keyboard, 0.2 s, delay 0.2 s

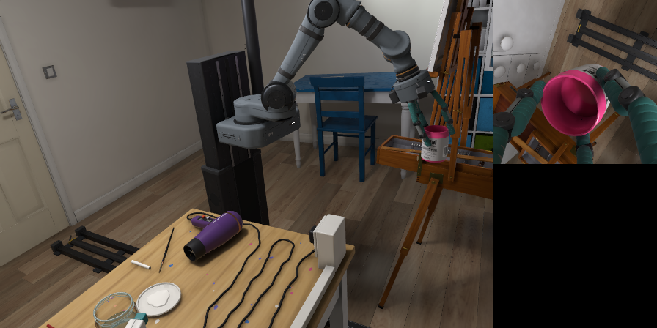R 528 436 1051, 37 91 -19, -81 21 -56, 72. Base. Camera 673, -5 40 92, 99 13 0

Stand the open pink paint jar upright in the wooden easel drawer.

> d3 f1 w35 q3 x8
